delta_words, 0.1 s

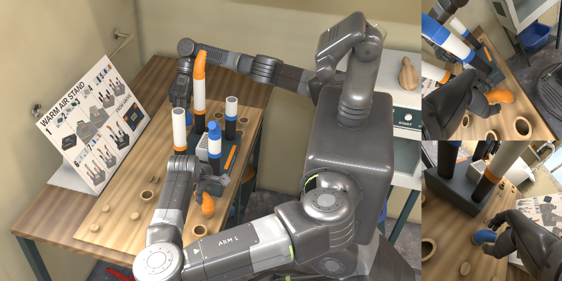R -90 918 1236, 0 100 0, -29 0 -96, 41, tips 15 19 124, 24 74 125, 6 75 125, -10 40 66, -21 39 60. L -18 908 812, 0 100 0, -29 0 -96, 41, tips 15 -18 124, 23 -74 125, 6 -75 126, -10 -40 66, -21 -39 59. Base. Camera 1009, 0 65 76, 100 0 0

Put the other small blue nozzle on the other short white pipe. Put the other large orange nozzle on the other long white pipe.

R left 1 down 7 near 1 tipaway 0 close 21t500512500i500488500m500488500r500500500l500500500 L down 7 tipaway 0 close 21t500488500i500512500m500513500r500500500l500501499 B500500500
